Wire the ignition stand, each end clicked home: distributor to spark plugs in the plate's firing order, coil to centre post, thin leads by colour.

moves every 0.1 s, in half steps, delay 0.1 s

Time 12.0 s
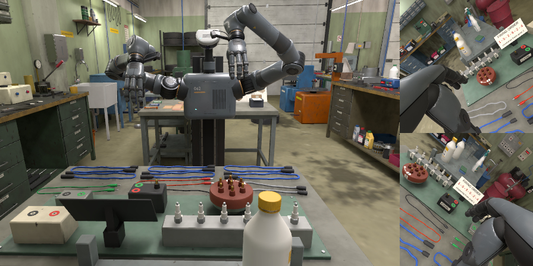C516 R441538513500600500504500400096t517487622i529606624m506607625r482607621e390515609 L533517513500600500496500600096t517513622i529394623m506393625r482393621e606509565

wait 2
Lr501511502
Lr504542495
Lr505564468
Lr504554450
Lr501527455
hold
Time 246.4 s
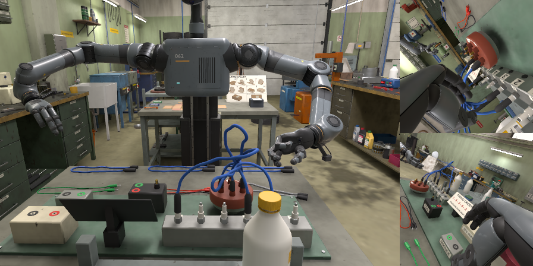C516 R373562479539591487552466422060t517509623i527585624m506585624r487540567e370494576 L562571428459516410589483457024t516473623i525433625m506433624r487460567e621517536

L555508540503524473500
L546514535507526474500
L537518531511528473500
L530520526513526475500
R500500500 L523522524514526477500
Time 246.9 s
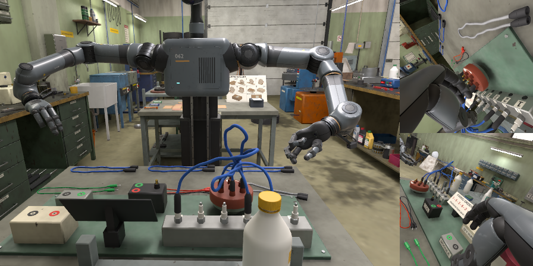C516 R373562479539591487552466422060t517509623i527585624m506585624r487540567e370494576 L576573439446531422570465438024t516474623i525433625m506433624r487460567e623505536

L517524523515526476500
L514526519515524476500
L510526518515524476500
L508524517517524474500
L507524515517522474500
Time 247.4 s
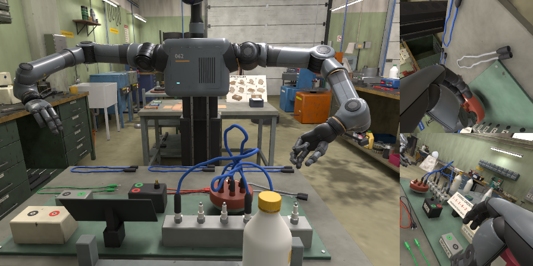C516 R373562479539591487552466422060t517509623i527585624m506585624r487540567e370494576 L580581446439553441545462419024t516474623i525433625m506433624r487460567e621505530

L505526513515522474500
L503524514515522472500
L502522512515522472500
L502522510515520472500
L500522508514520470500
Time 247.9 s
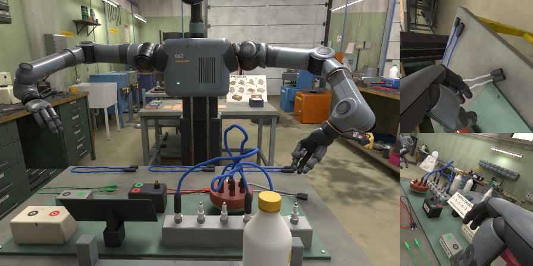C516 R373562479539591487552466422060t517509623i527585624m506585624r487540567e370494576 L582588450445575462518467407024t516474623i525433625m506433624r487460567e618506522

L499520506512520471500
L499518506512520471500
L499518506512520469500
L499518504512520469500
L496518503510518469500
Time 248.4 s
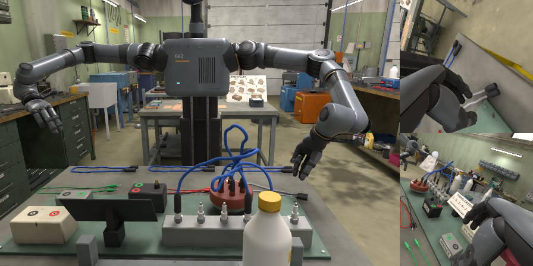C516 R373562479539591487552466422060t517509623i527585624m506585624r487540567e370494576 L583594453463591481492477403024t516474623i525433625m506433624r487460567e614508513

L496518503508518468500
L498516502508518468500
L498516502506518468500
L496516503506518468500
L496516503504518469500
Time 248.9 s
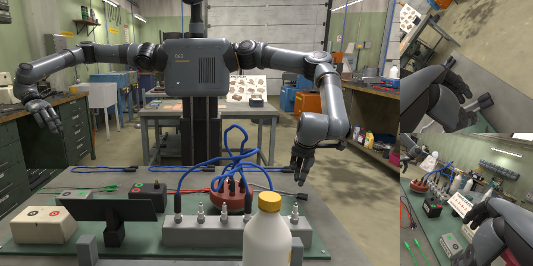C516 R373562479539591487552466422060t517509623i527585624m506585624r487540567e370494576 L583599454489599493471490405024t516474623i525433625m506433624r487460567e607510504

L498518500501514475500
L498520500501508485500
L500514500501504494500
L500504500
hold
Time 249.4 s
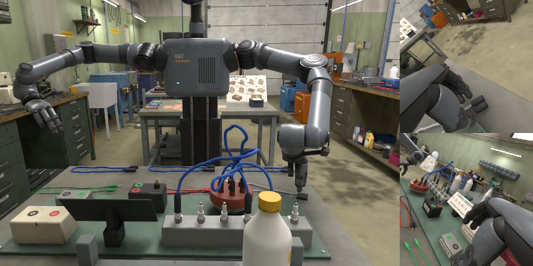C516 R372562479539591487552466422060t517509623i527585624m506585624r487540567e370494576 L583604454507600495459498409024t516474623i525433625m506433624r487460567e602513498

hold
L511508514507498496500
L524516528517496492500
L531520532521494492500
L528520529517494494500
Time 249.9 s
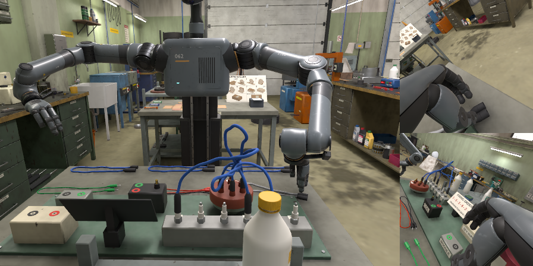C516 R372562479539591487552466422060t517509623i527585624m506585624r487540567e370494576 L587606458510599503461507408024t516474623i525433625m506433624r487460567e601514498

L518524519511498496500
L506524509
L505516513500500500500
L514512528
L522512536t500496500
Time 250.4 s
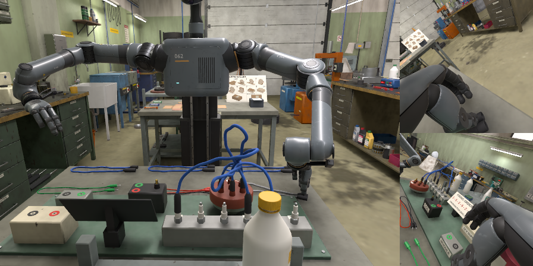C516 R372562479539591487552466421060t517509623i527585624m506585624r487540567e370494576 L590610462512599509463513408029t517478624i525433625m506433624r487460567e600517498

R504496499500500500500 L522512538t500493500
R506498499 L518508529t500491499
R505498497 L505490505t500497500
L487476486495500503500t499500500
R494502501 L472476475487500507500t500501500
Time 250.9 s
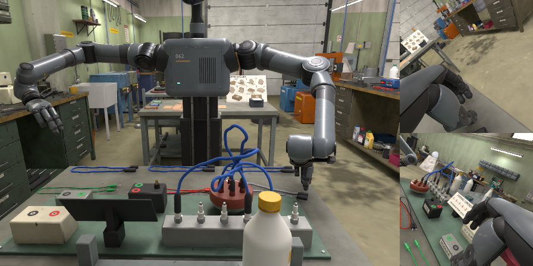C516 R373562478539591487552466422060t517509623i527585624m506585624r487540567e370494576 L594609468512599509463513408023t517472623i525433625m506433624r487460567e605515503

L470476472483500508500
L474480473483500508500t500501500
L486488482489500506500
L494498493
hold
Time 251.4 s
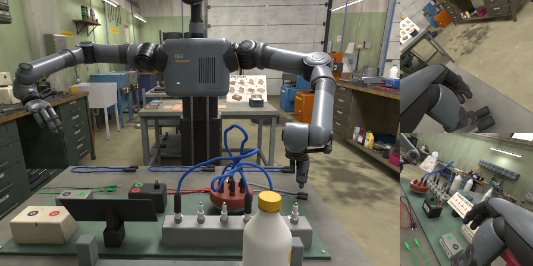C516 R373562479539591487552466422060t517509623i527585624m506585624r487540567e370494576 L587604461506600496462499407024t517473624i525433625m506433624r487460567e606511503

L500500500
L500502500
L495518497498500498500e489506488
L492536493497502495500
L495540495
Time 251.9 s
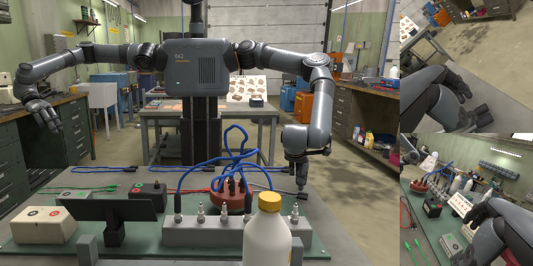C516 R373562479539591487552466422060t517509623i527585624m506585624r487540567e370494576 L586607461507600495462498407024t517473624i525433625m506433624r487460567e605511502

L500534498
L502526500
L505528505
L509526504502502500500t501496500
R505498497
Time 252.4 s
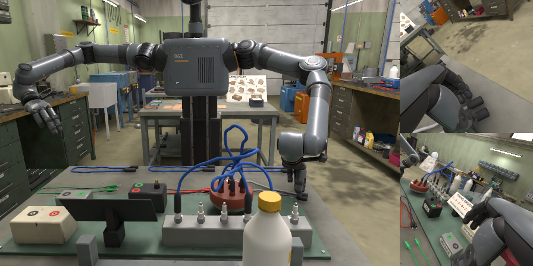C516 R372562479540591487552466422060t517509623i527585624m506585624r487540567e370494576 L585611459508599493462496408027t516476624i525433625m506433624r487460567e603515500

Lt501496500
R505498495 L510522508t501495500
R505498495
L508522507t501494500
L508520507t502494500
L507512505t502493500
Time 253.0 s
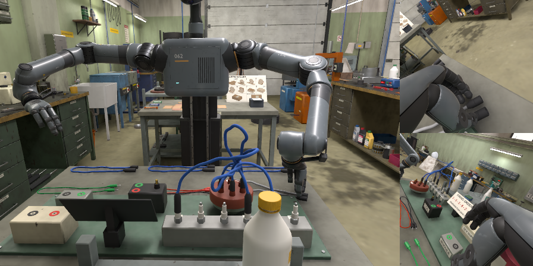C516 R372562479540591487552466422060t517509623i527585624m506585624r487540567e370494576 L585612459507599492461495408026t516476623i525433625m506433624r487460567e603514501

L505502503
L502502498
R502498500 L500508492t501494499
L501516494
L504522499
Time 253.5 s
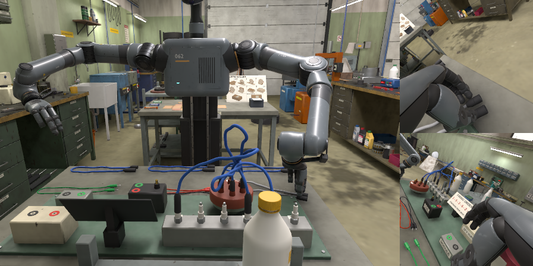C516 R373562479540591487552466422060t517509623i527585624m506585624r487540567e370494576 L585611458508599493461497408021t516470623i525433625m506433624r487460567e602515500

L507522505t502499500
Lt502500501
Lt502501501
Lt502501501
L507516503t502502501
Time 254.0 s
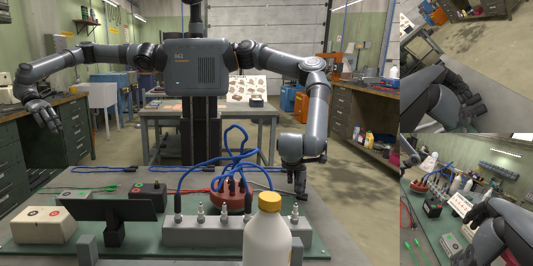C516 R372562479540591487552466422060t517509623i527585624m506585624r487540567e370494576 L585612458508599493461496408021t517470623i525432625m506433624r487460567e602515499

L505502503t502503501i500501500
L501488506
L505488515t501503501
L509496523
L508504519t499501500
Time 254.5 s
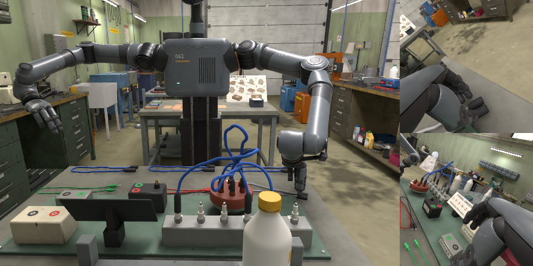C516 R373562478539591487552466422060t517509623i527585624m506585624r487540567e370494576 L586610460508600494461498408024t518473624i525433625m506433624r487460567e603514500

L504510509
L503512505t498499499
L505516505
L505518505
L506518507t499495499
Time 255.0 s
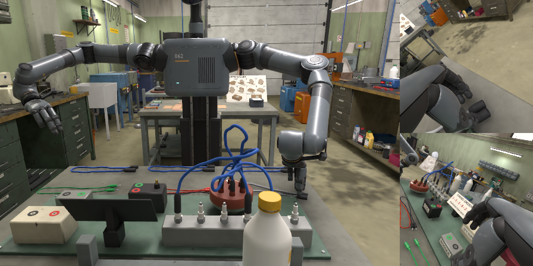C516 R372562479540591487552466421060t517509623i527585624m506585624r487540567e370494576 L586611461508599493461497408028t517477624i525433625m506433624r487460567e604514502

L506518507
Lt499494499
Lt499493499
Lt499492499
hold
Lt500492499
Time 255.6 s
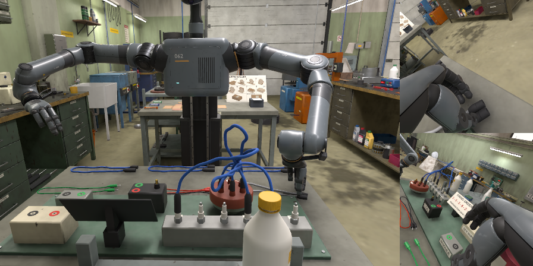C516 R372562479540591487552466422060t517509623i527585624m506585624r487540567e370494576 L586611461508599492461496408027t516476623i525433625m506433624r487460567e605514502

Lt500491499
L503514505
L501500504t500490499
L499486504
L492488512t500492499
L488496519t500501500
L491508516t500505501
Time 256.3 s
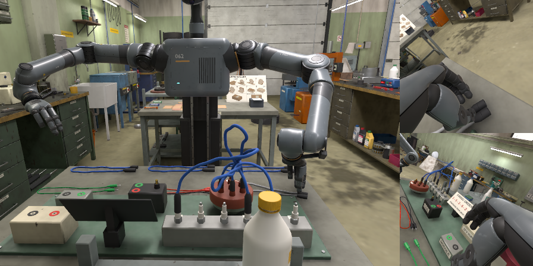C516 R373562478539591487552466422060t517509623i527585624m506585624r487540567e370494576 L586609462508600494461497408018t516467623i525433625m506433624r487460567e605513502

L497514507t500506501
L500516502t500505501
L505514503
L509508506
L513504505
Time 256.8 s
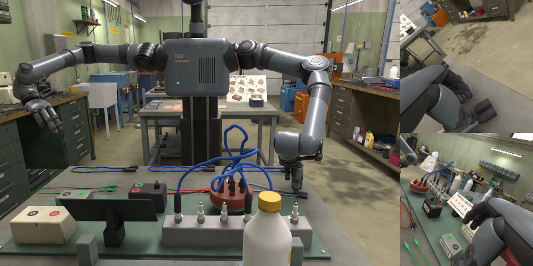C516 R373562478539591487552466422060t517509623i527585624m506585624r487540567e370494576 L585612465508600495461498408024t516473624i525433625m506433624r487460567e605514503

L515502503t501500500
L516502499
L512502498
hold
hold
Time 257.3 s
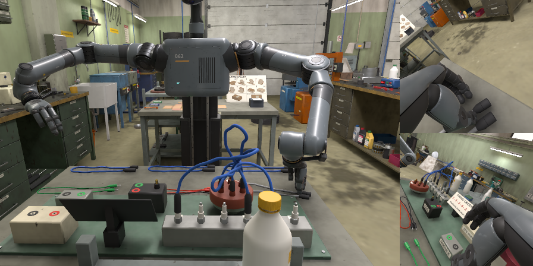C516 R373562479540591487552466421060t517509623i527585624m506585624r487540567e370494576 L588613465508600494461498408024t517474624i525433625m506433624r487460567e606514504

hold
L504502507
L508502517
L510502520
L508502519t501499499
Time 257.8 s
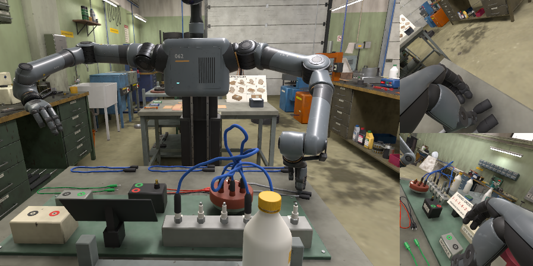C516 R372562479540591487552466421060t517509623i527585624m506585624r487540567e370494576 L589613467508600494461498408025t517474624i525433625m506433624r487460567e607513505

L501502504
L496500489
L495500487t500499500
hold
hold
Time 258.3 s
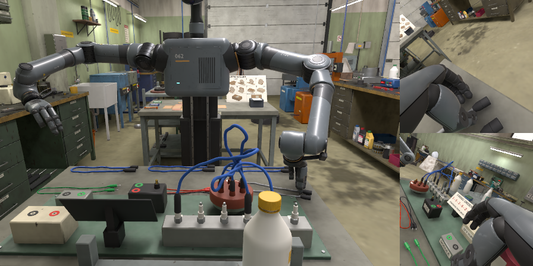C516 R373562478539591487552466422060t517509623i527585624m506585624r487540567e370494576 L589613467508600494461498408024t518473623i525433625m506433624r487460567e607513505

hold
L499498494
L499498486t499500500
L509502484
L518506488
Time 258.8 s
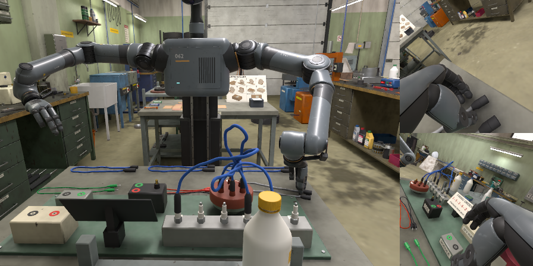C516 R373562479539591487552466422060t517509623i527585624m506585624r487540567e370494576 L589613466508600494461498408024t517473623i525433625m506433624r487460567e607513504

L515504495
hold
hold
hold
Lt500498500i500503500m500502500
Lt500496500i500505500m500504500
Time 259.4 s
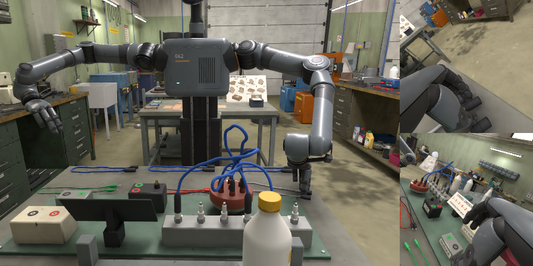C516 R373562479540591487552466422060t517509623i527585624m506585624r487540567e370494576 L591613464508600494461498408023t517473623i525433625m506433624r487460567e606514504

L500502500
Lt500497500i500505500m500504500
Lt500497501i500505500m500504501
Li500505500m500504501
Lt500496500m500504500
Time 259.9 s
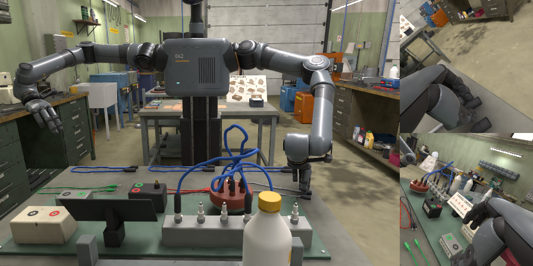C516 R373562479540591487552466422060t517509623i527585624m506585624r487540567e370494576 L591613464508600495461498408013t517469624i525440625m506439624r487460567e606514504

Lt500501499i500500499m500505500
Lm500505500
Lm500504500
Lt501491498i500504499m500501499
Lt502477493i499511497m500506496r500500497
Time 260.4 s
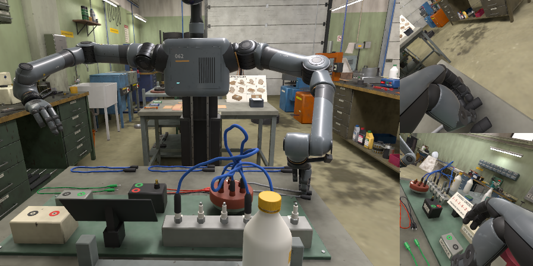C516 R373562479540591487552466422060t517509623i527585624m506585624r487540567e370494576 L591613464508600495461498408011t517470623i525440624m506445624r487460567e606514504

Lt504466486i499517494m500512492
Lt503472489i499514495m500510494r500500497
Lt504476491i499513495m500509495r500500497
Lm500510495r500500497
Lt504476491i499514495r500500497
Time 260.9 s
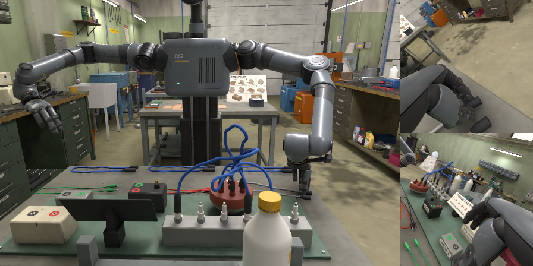C516 R373562479540591487552466422060t517509623i527585624m506585624r487540567e370494576 L591613464508600494461498408007t516465623i525441625m506444624r487460563e606514504

L502502500
L502504500r500500497
Lt504474489i499515494m500512494
Lt505471487i499517493m500513493r500499497
Lt505468485i498519492m500515492
Lt506466484r500499499
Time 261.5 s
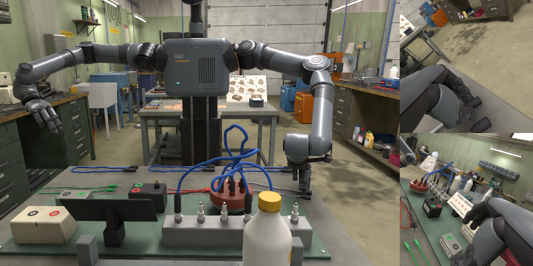C516 R372562479540591487552466422060t517509623i527585624m506585624r487540567e370494576 L591613464508600494461498408006t516465623i525441625m506444624r487459558e606514504

Lr500499499
Lm500516492r500499499
L502492500
L502478500
L500458500t505469486i498519493m500515492r500499500
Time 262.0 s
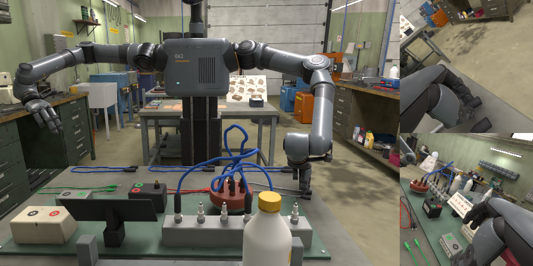C516 R373562479540591487552466422060t517509623i527585624m506585624r487540567e370494576 L592612464508600494461498408006t516465623i525441625m506444624r486458556e606513504

L498448500t504475490i499515495m500512494
L500462500
Li499516494
L500500500
hold
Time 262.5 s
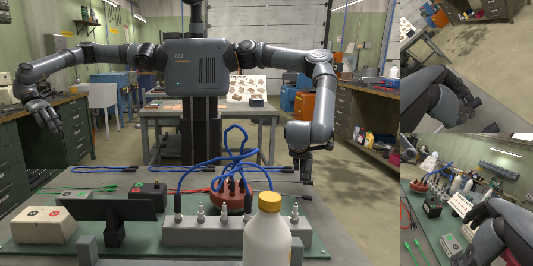C516 R372562479540591487552466422060t517509623i527585624m506585624r487540567e370494576 L592604464508599494461498408006t516465623i525441625m506444625r486457556e609508506

hold
hold
L496482503499498506500
L496468501501498514500
L498470500499498525500t504473489i499517494m500513493
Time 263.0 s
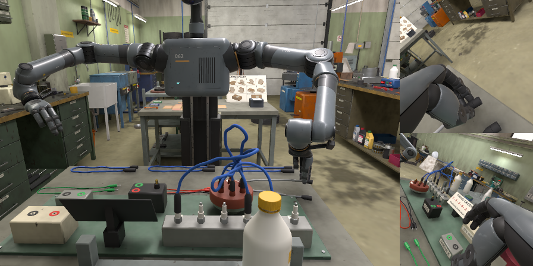C516 R373562479540591487552466421060t517509623i527585624m506585624r487540567e370494576 L591602464505600494462497408006t516465623i525441625m506444625r486457556e610508507

L498480502499498533500t504474490i499516494m500512494
L498484502498498537500t504473489i499517494m500513493
L496486503496498540500t504474490i499516494m500513494
L495486503496498538500
L493486504496498538500t505472489i499517493m500514493
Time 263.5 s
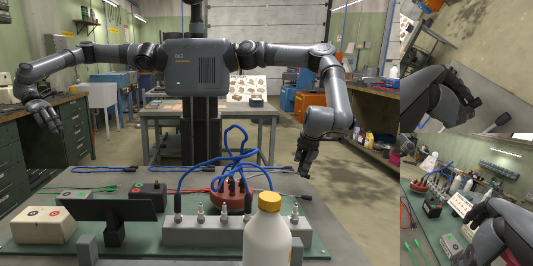C516 R373562479540591487552466422060t517509623i527585624m506585624r487540567e370494576 L589596465474596492467483407006t515465623i525441626m506444625r486457556e615503514

L491486504496498538500t505474490i499516494
L489488504493496536500
L487488505493496536500t504473489i499517494
L485488505491496537500
L483488506491496537500
